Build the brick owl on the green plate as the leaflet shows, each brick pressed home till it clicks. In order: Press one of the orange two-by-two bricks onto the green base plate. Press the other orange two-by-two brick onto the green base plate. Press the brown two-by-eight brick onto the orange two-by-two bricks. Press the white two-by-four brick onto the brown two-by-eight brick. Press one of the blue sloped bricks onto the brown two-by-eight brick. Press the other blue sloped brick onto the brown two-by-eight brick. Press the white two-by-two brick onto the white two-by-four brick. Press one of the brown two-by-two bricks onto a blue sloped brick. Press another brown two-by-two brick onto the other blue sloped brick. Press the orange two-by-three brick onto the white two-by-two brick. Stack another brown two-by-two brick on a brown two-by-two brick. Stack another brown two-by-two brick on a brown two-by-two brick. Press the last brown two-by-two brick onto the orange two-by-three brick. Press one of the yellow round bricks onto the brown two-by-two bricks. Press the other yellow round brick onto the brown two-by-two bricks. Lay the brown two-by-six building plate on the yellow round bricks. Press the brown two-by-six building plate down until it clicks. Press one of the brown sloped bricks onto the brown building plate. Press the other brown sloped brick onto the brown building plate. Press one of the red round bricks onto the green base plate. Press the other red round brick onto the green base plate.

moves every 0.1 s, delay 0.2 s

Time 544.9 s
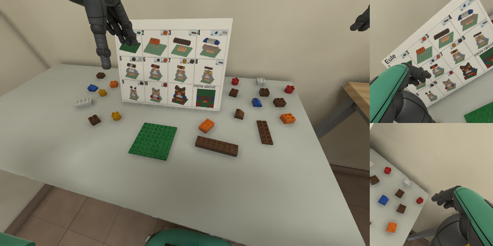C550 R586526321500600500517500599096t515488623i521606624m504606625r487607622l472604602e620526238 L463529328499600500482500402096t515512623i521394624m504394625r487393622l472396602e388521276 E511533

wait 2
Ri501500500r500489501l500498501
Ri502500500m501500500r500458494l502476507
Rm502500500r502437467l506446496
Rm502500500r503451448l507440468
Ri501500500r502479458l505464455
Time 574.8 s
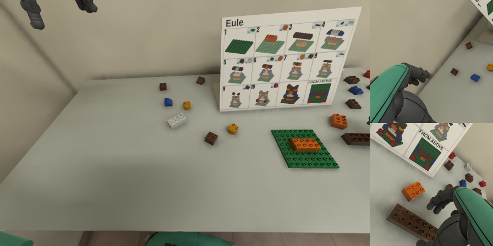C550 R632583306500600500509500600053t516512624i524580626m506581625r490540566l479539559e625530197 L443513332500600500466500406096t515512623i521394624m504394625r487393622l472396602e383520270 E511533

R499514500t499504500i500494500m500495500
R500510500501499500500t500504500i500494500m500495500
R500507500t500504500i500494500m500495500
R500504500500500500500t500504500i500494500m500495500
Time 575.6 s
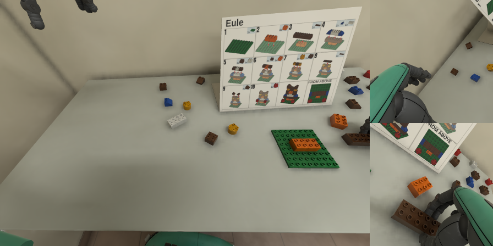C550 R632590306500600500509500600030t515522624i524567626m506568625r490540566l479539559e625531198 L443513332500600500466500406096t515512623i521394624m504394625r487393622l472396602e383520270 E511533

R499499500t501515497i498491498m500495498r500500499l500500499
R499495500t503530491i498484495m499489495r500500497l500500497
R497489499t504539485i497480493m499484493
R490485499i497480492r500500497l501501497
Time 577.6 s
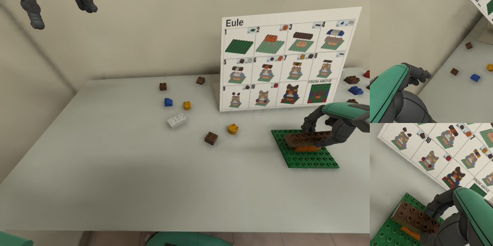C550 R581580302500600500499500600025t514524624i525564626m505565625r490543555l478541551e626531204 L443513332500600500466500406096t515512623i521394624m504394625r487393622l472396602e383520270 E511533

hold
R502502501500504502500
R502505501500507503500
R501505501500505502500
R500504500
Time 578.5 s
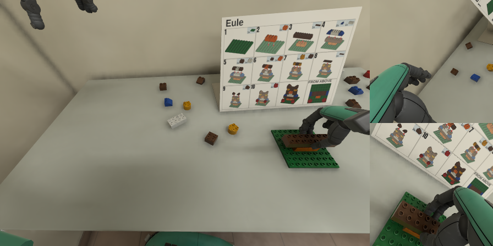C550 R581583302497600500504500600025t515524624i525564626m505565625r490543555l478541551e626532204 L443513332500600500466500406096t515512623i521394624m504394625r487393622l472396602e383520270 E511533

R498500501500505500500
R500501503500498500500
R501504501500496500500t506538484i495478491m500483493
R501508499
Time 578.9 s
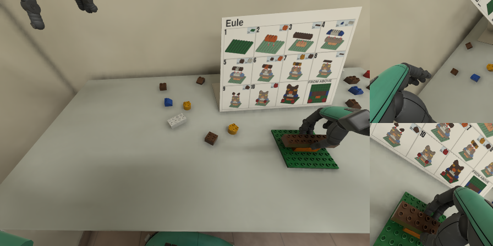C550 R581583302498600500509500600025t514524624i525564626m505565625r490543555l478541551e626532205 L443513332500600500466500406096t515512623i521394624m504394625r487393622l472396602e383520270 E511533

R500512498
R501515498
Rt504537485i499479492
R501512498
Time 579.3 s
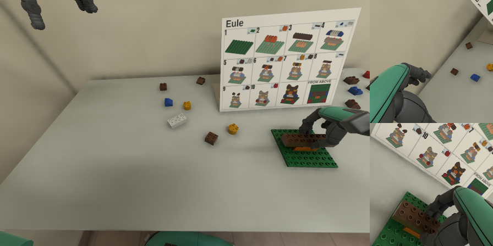C550 R581584303498600501505499600025t515525624i522564626m506565625r490543555l478541551e626532205 L443513332500600500466500406096t515512623i521394624m504394625r487393622l472396602e384520270 E511533

hold
hold
R500505498t503529491i497484495m499487495
R500500498t501510498i499494499m500495499
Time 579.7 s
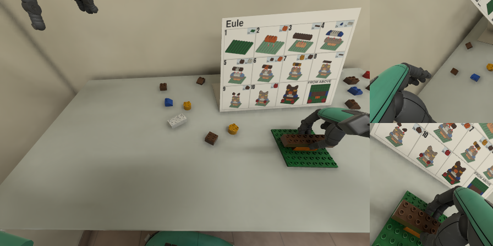C550 R581585303498600502506498600025t515525624i525564626m506565624r490543555l478541551e626532205 L443513332500600500466500406096t515512623i521394624m504394625r487393622l472396602e384520270 E511533

R500499499t500499500i500501500m500500499
R500498499t500499500m500501500
R500491499t500499500i500502500m500502500
R498482500t500499500i500502500m500502500
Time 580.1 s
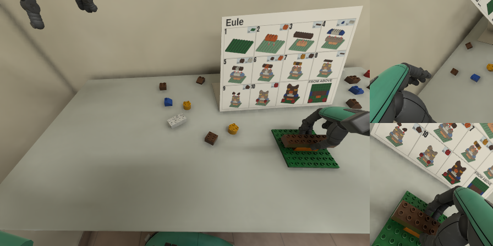C550 R581584302498600500506500600028t515523624i524565626m506566625r490543555l478541551e626532204 L443513332500600500466500406096t515512623i521394624m504394625r487393622l472396602e383520270 E511533

R488477503500498500500t500496500i500506500m500505500r500499501l500499501
R475477507500495500500t500492499i500511499m500511500r500499502l501498503
R461485512500493500500t500489500i499514500m500514501r500499505l501498505
R451495515500491499500t500493500i499510500m500510500r500499504
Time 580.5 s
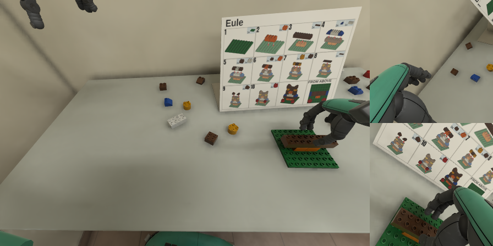C550 R579578303498600500505500600033t515520624i524569626m506569625r490543556l478541551e626532206 L443513332500600500466500406096t515512623i521394624m504394625r487393622l472396602e383520270 E511533

R447501517500491499500r500498506
R446503517500491500500l500501503e488509554
R446504516500490500500r500499504e484507552
R446503516500490500500l500500503e479507551
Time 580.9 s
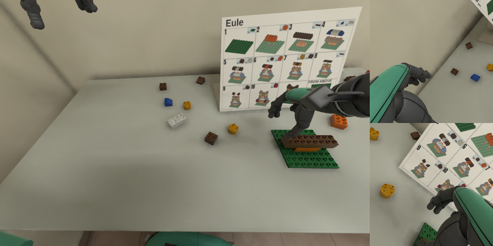C550 R560574309499600500493500600056t515511624i524582626m506582625r491541561l479539556e624536225 L443513332500600500466500406096t515512623i521394624m504394625r487393622l472396602e383520270 E511533

R446504516501490500500e475508549
R446504517501490500500e472506546
R446504517501490500500r500500501
R446503516500490500500
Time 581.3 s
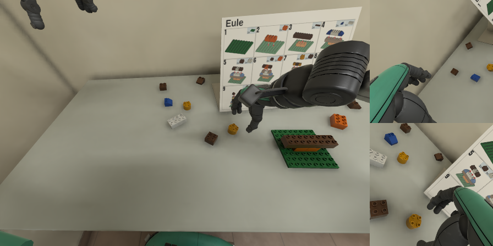C550 R534576316499600500476500597057t515511624i523583626m506583625r491540565l479539559e615539247 L443513332500600500466500406096t515512623i521394624m504394625r487393622l472396602e383520270 E511533

R446504516500491500500
R446505516501491500500e461502533
R448505516501491500500e461501529
R451504515501491500500e462501524
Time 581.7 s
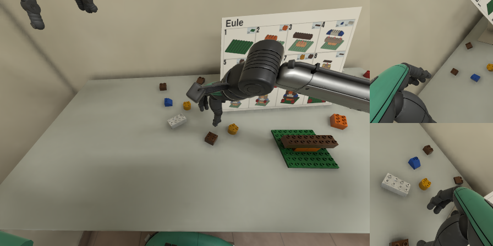C550 R511578324500600499463501593057t515511624i523583626m506583625r491540566l479539559e600541265 L443513332500600500466500406096t515512623i521394624m504394625r487393622l472396602e383520270 E511533

R458505513501492500500e467502518
R466505511501494501500
R477506507501496501500
R487507505501497500500
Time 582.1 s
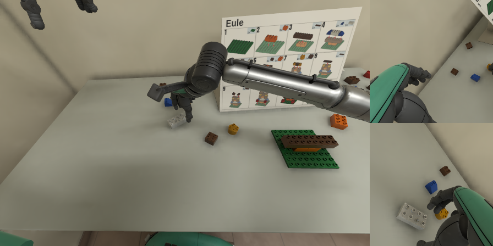C550 R491580329501600500451501587057t515511624i523583626m506583625r491540566l479539559e584541276 L443513332500600500466500406096t515512623i521394624m504394625r487393622l472396602e384520270 E511533

R495504503
hold
hold
hold
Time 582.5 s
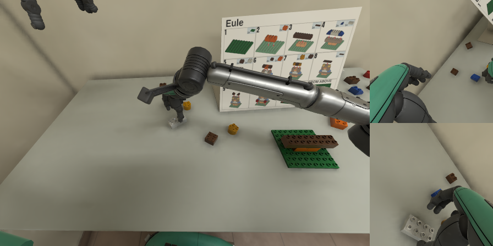C550 R485582331501600500448500586057t515511624i523583626m506583625r491540566l479539559e577543278 L443513332500600500466500406096t515512623i521394624m504394625r487393622l472396602e383520270 E511533

hold
R501507499499499501500t500503500i500498499m500497500
R501513498499498501500t500506500i500496499m500495500
R501515498i500495500
R501513498500499500500t500505500i500495500m500495500
R501511499t500504500i500496500m500495500
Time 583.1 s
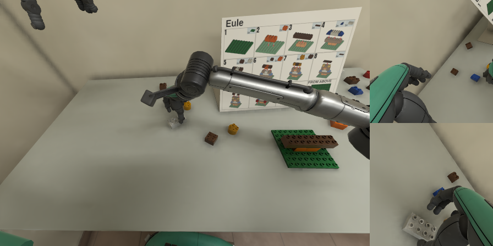C550 R486584331500600500448500585054t515512624i523581625m506581625r491540566l479539559e578544278 L443513332500600500466500406096t515512623i521394624m504394625r487393622l472396602e383520270 E511533

R500508500t500504500i500495500m500495500
R500504500t500503500i500496500m500495500
R500502500t500503500i500496500m500496500
Rt500504500i500496500m500496500
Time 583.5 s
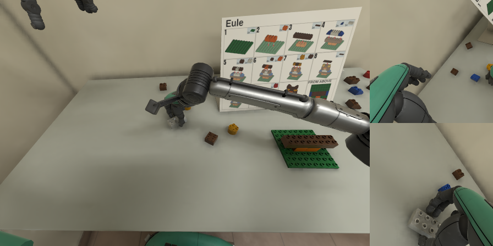C550 R486590331500600500446500584040t515519624i523574625m506574625r491540566l479539559e579547277 L443513332500600500466500406096t515512623i521394624m504394625r487393622l472396602e383520270 E511533

Rt500504500i500496500m500496500
Rt500504500i500496500m500496500
R500499499t500504500i500496500m500495500
R502494499t500499500i500499500m500501500
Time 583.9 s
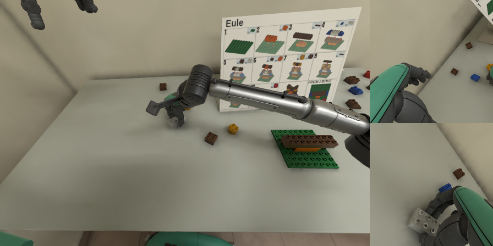C550 R486591331500600500446500584031t515523624i523569625m506569625r491540566l479539559e579547277 L443513332500600500466500406096t515512623i521394624m504394625r487393622l472396602e383520270 E511533

R506488498500501500500t501514497i499495499m500494498r500501499l500500499
R515484495500503500500t503528491i499489497m500488495r500500497l500500497e514491496
R524483492500504500500t504538485i498483494m499482492l501500497e522490492
R534482489500506500500t504535486i498482494r500500497e529491487
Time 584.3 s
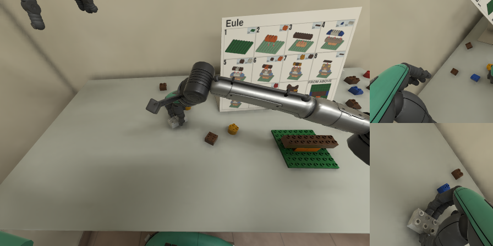C550 R487588330500600500447500585028t515524624i523567625m506567625r491540566l478539559e580546277 L443513332500600500466500406096t515512623i521394624m504394625r487393622l472396602e383520270 E511533

R541481487500507500500t504536485i498481493m499481491r500500497l501501498e534492482
R547482485500508500500m500481492l500501498e537492477
R551483484500509500500r499500497l500500498e538492472
R553485483499510500500i497482494r499500497l500500498e538492468
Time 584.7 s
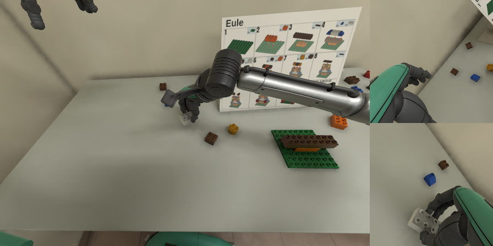C550 R501581326499600500454500589025t515526624i524567625m506567625r491540562l479540556e591542272 L443513332500600500466500406096t515512623i521394624m504394625r487393622l472396602e383520270 E511533

R554488483499509499500
R555492483499509499500r500501498l500501498
R555494483500510500500
R556497483500510500500
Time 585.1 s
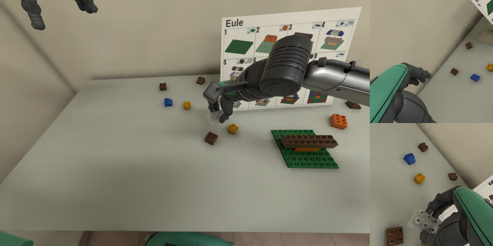C550 R523575319499600500467499594025t515526624i523567625m507566625r490540559l479540553e608539258 L443513332500600500466500406096t515512623i521394624m504394625r487393622l472396602e383520270 E511533

R556499483499510499500r500501499l500501499
R555500483499510499500
R555500482499509499500
R554500483500509500500r500501499
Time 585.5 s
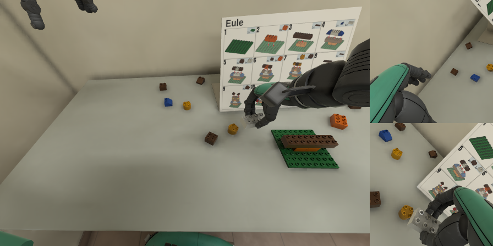C550 R547573312499600501481499598025t515526624i523567625m507566625r490541557l478541552e620538238 L443513332500600500466500406096t515512623i521394624m504394625r487393622l472396602e383520270 E511533

R551500484500509500500
R543502486499508500500
R535503489499506499500
R524506493500504499500
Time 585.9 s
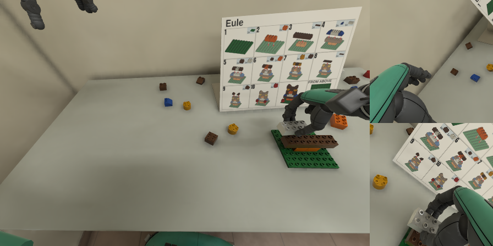C550 R569573305499600501494499600025t515526624i523567625m507566625r490542556l478542551e626533215 L443513332500600500466500406096t515512623i521394624m504394625r487393622l472396602e383520270 E511533

R514507496500503500500
R506505498
hold
R500500500500500499500
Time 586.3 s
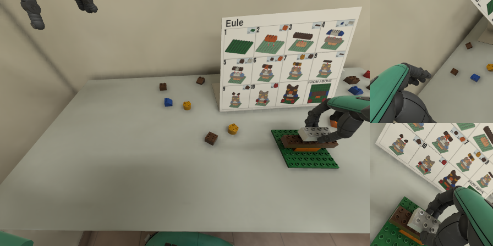C550 R580576302500600500501500600025t515526624i523567625m507566625r490542556l478542551e626531204 L443513332500600500466500406096t515512623i521394624m504394625r487393622l472396602e383520270 E511533

hold
hold
R500503500500500501500
R501506501
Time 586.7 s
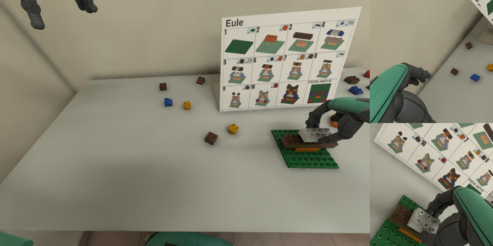C550 R581576302500600500502500600025t515526624i523567625m507566625r490542556l478542551e626531204 L443513332500600500466500406096t515512623i521394624m504394625r487393622l472396602e383520270 E511533

R501507501499500501500
R500505501
R501502499500497500500
R501500498501496500500
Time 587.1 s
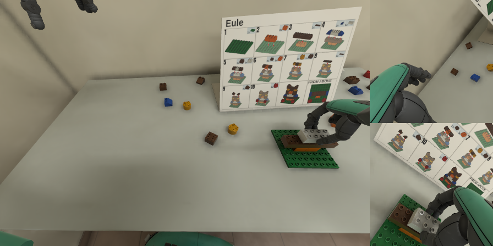C550 R581578302499600500502500600025t515526624i523567625m507566625r490542556l478542551e626531204 L443513332500600500466500406096t515512623i521394624m504394625r487393622l472396602e383520270 E511533

R499500498501502500500
R497501500500508500500
R498501502500504500500
R501501503500498500500
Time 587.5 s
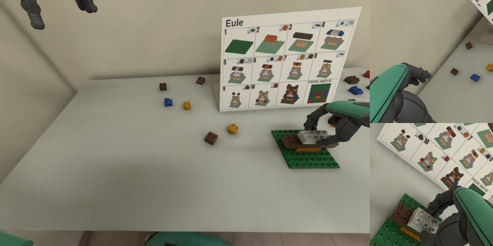C550 R581579302499600500501500600025t515526624i523567625m507566625r490542556l478542551e625531203 L443513332500600500466500406096t515512623i521394624m504394625r487393622l472396602e383520270 E511533

R502505501500497500500
R501509499
R500512498
R500515498
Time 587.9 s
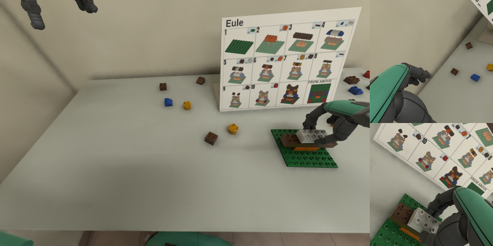C550 R581579303499600501502499600025t516526624i523567625m507566625r490542556l478542551e626531204 L443513332500600500466500406096t515512623i521394624m504394625r487393622l472396602e384520270 E511533

hold
R500512498
hold
hold
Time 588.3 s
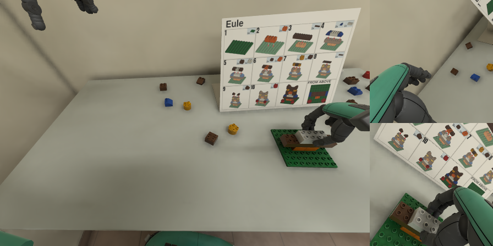C550 R581580303499600502502498600025t516527624i523567625m507566625r490542556l478542551e626531204 L443513332500600500466500406096t515512623i521394624m504394625r487393622l472396602e384520270 E511533

R500505499t501519495i499490498m499490497
R500500498t501500500i500499500m500499500
R500499499t500499500i500501500m500501500
R500498499t500499500i500501500
R500491499t500499500i500502500m500502500
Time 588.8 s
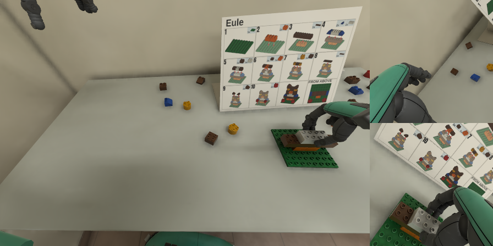C550 R581579302499600500502500600028t516525624i523568625m507567625r490542556l478542551e626531204 L443513332500600500466500406096t515512623i521394624m504394625r487393622l472396602e383520270 E511533

R498483500t500498500i500502500m500502500
R490478505t500492500i500508500m500508500r500500503l501498502
R479479511499499500500t500488500i500513500m500513500r500499504l500499503
R466486519t499489500r500497504l500498506e500506544
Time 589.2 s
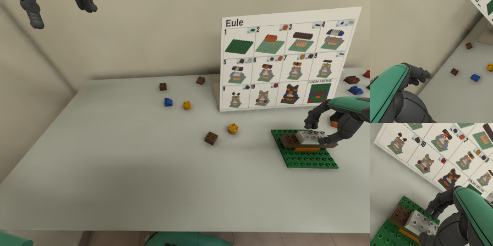C550 R580575302499600500502500600033t516522624i523571625m507570625r490542556l478542551e626531204 L443513332500600500466500406096t515512623i521394624m504394625r487393622l472396602e383520270 E511533

R456495524500499500500t499494500r500499505
R452501526r500500504l500500503
R451504525r500501503l501500502
R452505525500499500500r500500502e480507556
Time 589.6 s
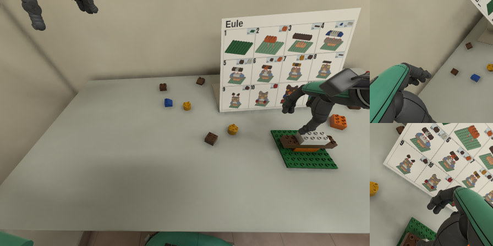C550 R568570309499600500501500600056t515511624i523582625m507582625r490540562l478539557e625534222 L443513332500600500466500406096t515512623i521394624m504394625r487393622l472396602e383520270 E511533

R452506526r500500502e476505553
R452505526501499500500l500500501e471505550
R451505525501499500500e468505546
R451505525e465504542
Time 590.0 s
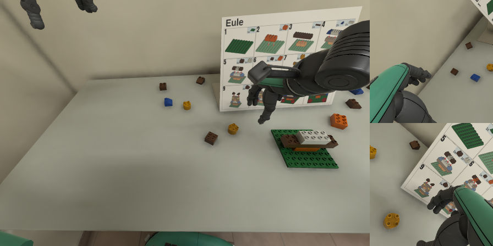C550 R544572321499600499500501600057t515510624i523583625m507582625r490540565l479539559e616537246 L443513332500600500466500406096t515512623i521394624m504394625r487393622l472396602e383520270 E511533

R451506525501499500500e462503539
R452506525
R452506525501499500500
R452505526
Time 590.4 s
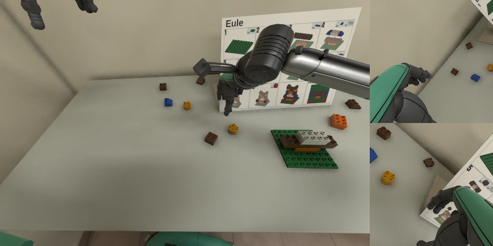C550 R526575331500600500499500600057t515510624i523583625m507583625r490541566l479539559e601539265 L443513332500600500466500406096t515512623i521394624m504394625r487393622l472396602e383520270 E511533

R452505526501499501500e454499524
R452505526e453497520
R453505525501499500500
R454506524501498500500
